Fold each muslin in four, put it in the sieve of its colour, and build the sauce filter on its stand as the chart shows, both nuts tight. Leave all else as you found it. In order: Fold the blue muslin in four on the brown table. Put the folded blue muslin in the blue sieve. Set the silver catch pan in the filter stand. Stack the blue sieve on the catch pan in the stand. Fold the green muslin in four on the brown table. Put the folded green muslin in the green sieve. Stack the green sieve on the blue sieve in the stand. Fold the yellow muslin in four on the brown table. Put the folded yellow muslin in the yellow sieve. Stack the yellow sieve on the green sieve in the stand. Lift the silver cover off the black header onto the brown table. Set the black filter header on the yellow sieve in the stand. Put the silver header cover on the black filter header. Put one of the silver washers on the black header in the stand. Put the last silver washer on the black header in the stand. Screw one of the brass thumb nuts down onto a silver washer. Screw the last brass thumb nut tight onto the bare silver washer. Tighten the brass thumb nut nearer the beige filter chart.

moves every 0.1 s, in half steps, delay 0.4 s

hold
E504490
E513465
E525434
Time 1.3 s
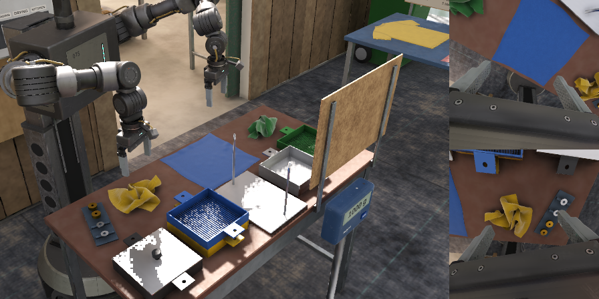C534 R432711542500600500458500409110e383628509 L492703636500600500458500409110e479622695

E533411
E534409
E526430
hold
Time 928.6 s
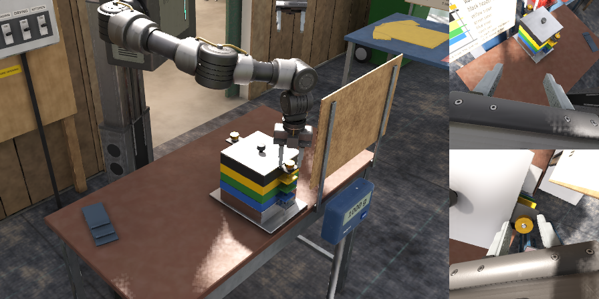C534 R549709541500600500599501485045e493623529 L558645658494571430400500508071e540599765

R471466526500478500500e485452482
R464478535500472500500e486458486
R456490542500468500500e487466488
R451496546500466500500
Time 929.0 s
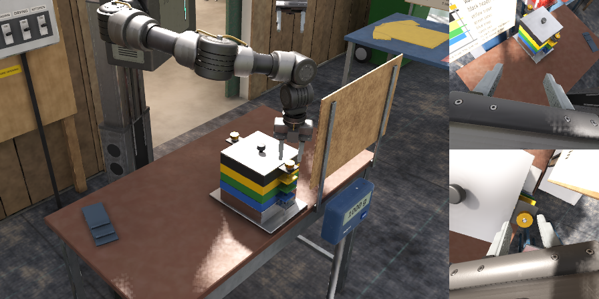C534 R549704541500600500599500487045e493616528 L558645658494571430400500508071e540599765

R445500551500464500500
R442498556501464502500
R440498557501464502500
R439500560501464502500e496492495
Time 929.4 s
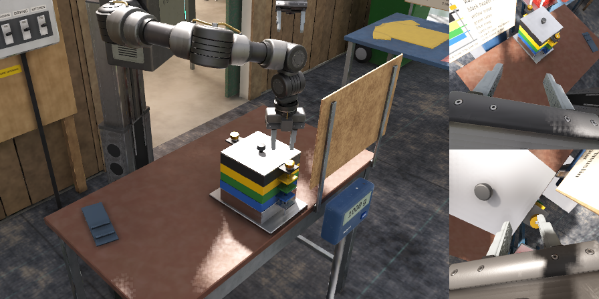C534 R542698548500600500600500505045e490608525 L558645658494571430400500508071e540599765

R439500560502464499500e503478507
R441500559502464499500e508474514
R443498554500464500500e510482515
R446500550501466502500e513492517
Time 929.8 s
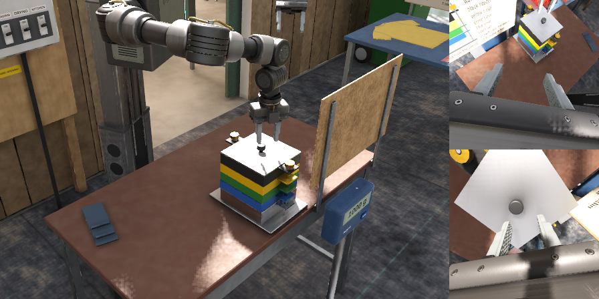C534 R531698558500600499596500529045e488606523 L558645658494571430400500508071e540600765

R453498546501468502500
R459502539501472502500
R464508535500478500500
R471514530500486500500
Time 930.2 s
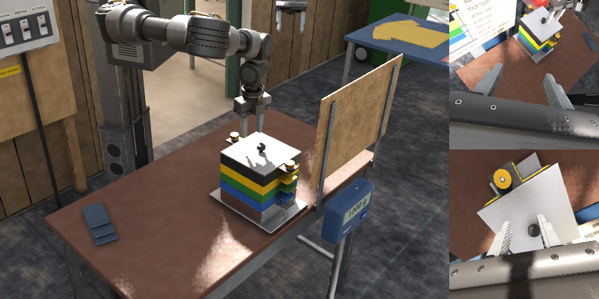C534 R519698569500600500585500552045e489602524 L558645658494571430400500508071e540600765

R478516521500492500500
R484514515
hold
hold
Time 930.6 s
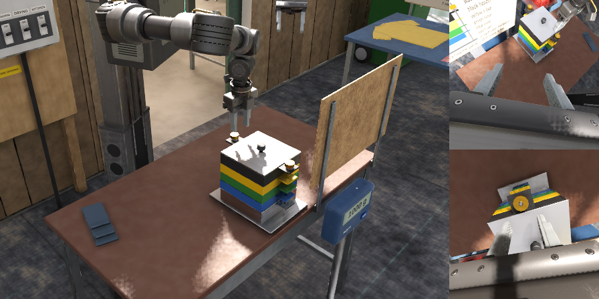C534 R511699578500600500574500568045e491602528 L558645658494571430400500508071e540599765

R500500500
hold
hold
R500504500
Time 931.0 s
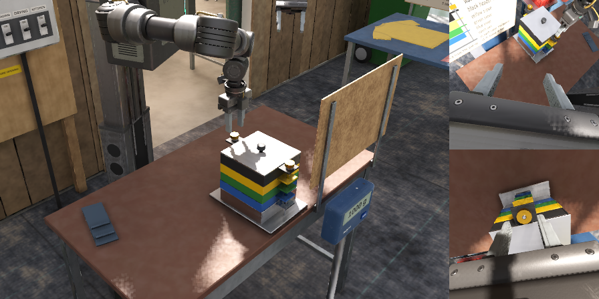C534 R507701581500600500571500570045e493604529 L558645658494571430400500508071e540599765

R500508500500502500497
R499516498
R499518498502504499500
R500522500503504501500
R500520500500504500500
R500522500500502500500
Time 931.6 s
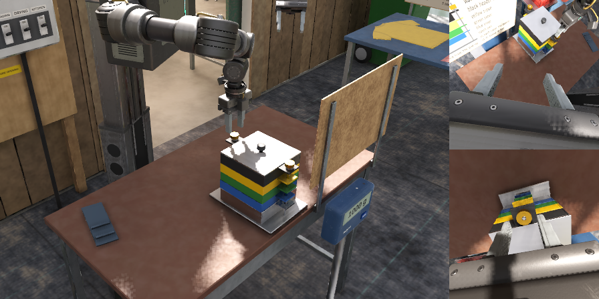C534 R508702581500600500572500570045e493605530 L558645658494571430400500508071e540599765

R498520501
R500518500
R500512500
hold
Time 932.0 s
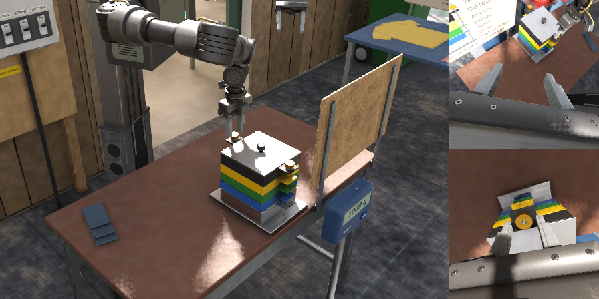C534 R508707581500600500573500568042e493609529 L558645658494571430400500508071e540599765

hold
hold
R500500500500500500460
R500500500500500500460
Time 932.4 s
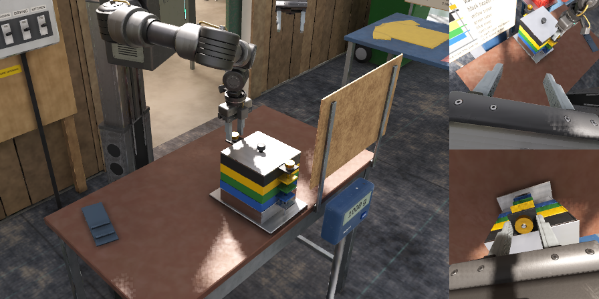C534 R508710581500600500574500568042e494612529 L558645658494571430400500508071e540599765

R500500500500500500460
hold
hold
R500500500500502500500
R500500500500506500500
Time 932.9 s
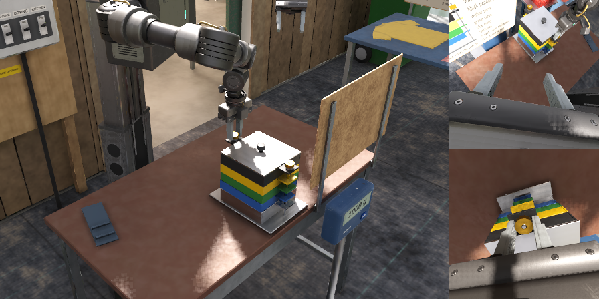C534 R508710581500600500574500568029e494612529 L558645658494571430400500508071e540599765

R500500500500510500500
R500500500500514500500
R500500500500516500500
R500500500500516500500
R500500500500512500500
R500500500500510500500
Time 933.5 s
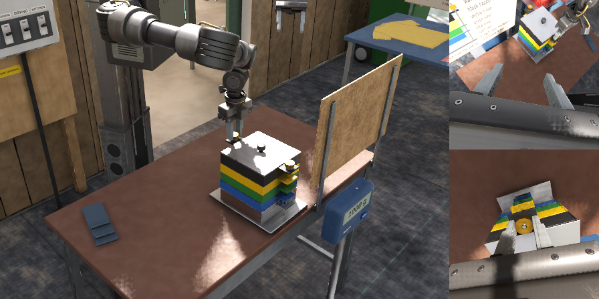C534 R508710581500600500575500566029e494612529 L558645658494571430400500508071e540599765

R500500500500508500500
R500500500500508500500
R500500500500508500500
R500500500500508500500
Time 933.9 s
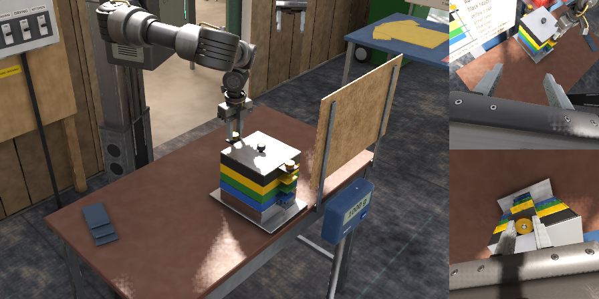C534 R508710581500600500580500560029e494612529 L558645658494571430400500508071e540599765

R500500500500508500500
hold
R500500500500506500500
R500500500500506500500
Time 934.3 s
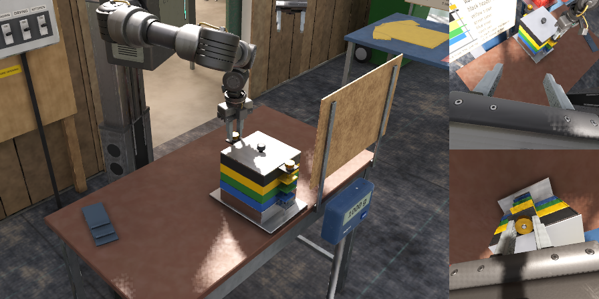C534 R508710581500600500582500558029e494612529 L558645658494571430400500508071e540599765

R500500500500508500500
hold
R500500500500508500500
hold
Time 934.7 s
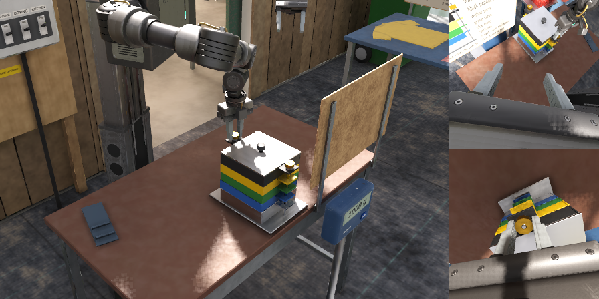C534 R508710581500600500583500556029e494612529 L558645658494571430400500508071e540599765

R500500500500506500500
hold
hold
R500500500500502500515
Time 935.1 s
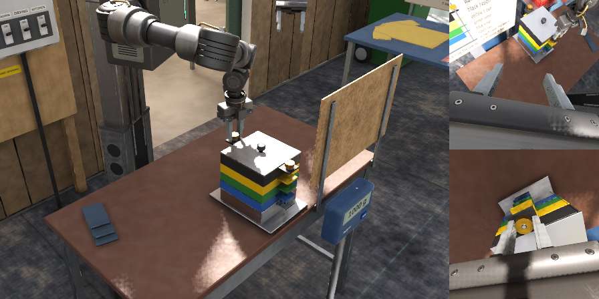C534 R508710581500600500585500553029e494613529 L558645658494571430400500508071e540599765

hold
hold
hold
hold
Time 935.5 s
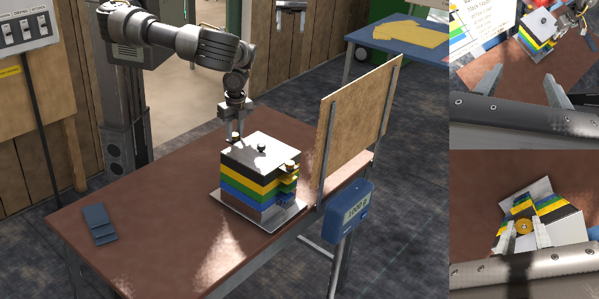C534 R508710581500600500585500552029e494613529 L558645658494571430400500508071e540599765

hold
R498492501
R498486501500500500505
R500474500e498474501
R499466498500498500511e496468501
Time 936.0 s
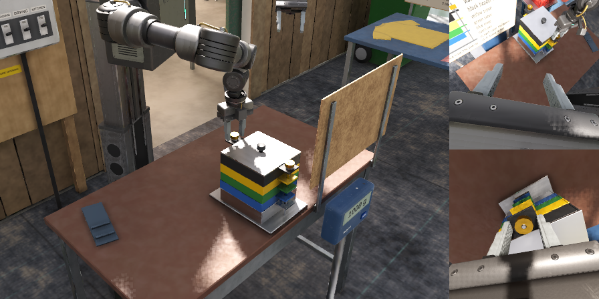C534 R508710581500600500586500551044e494613529 L558645658494571430400500508071e540599765

R497456497e492460497
R493450492500500500507e487458488
R485446482e477456479
R476446471500500500505e466454468
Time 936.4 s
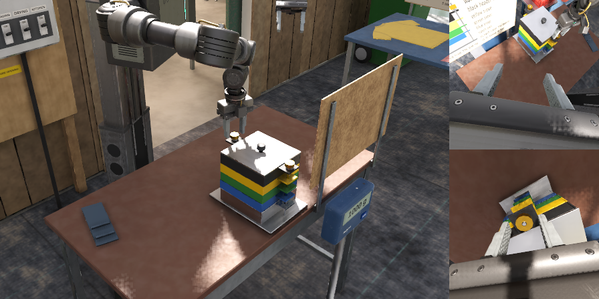C534 R507707581500600500586500551054e494610529 L558645658494571430400500508071e540599765

R468452461
R466458457500500500503
R463468454
R462472450500500500503
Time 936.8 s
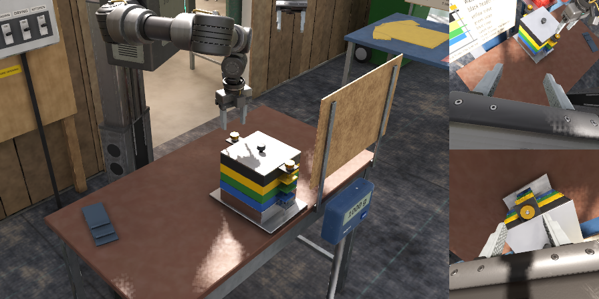C534 R506697579500600500586500551067e491602527 L558645658494571430400500508071e540599765

R457476444
R455478438500500500503
R450482431
R449484428500500500503e405482448
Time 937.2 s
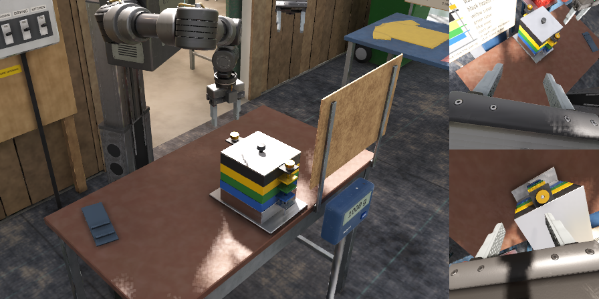C534 R499689570500600500586500552073e482595519 L558645658494571430400500508071e540599765

R444486421e396488452
R444488421e390498452
R450494431e401512461
R460498447e424512474
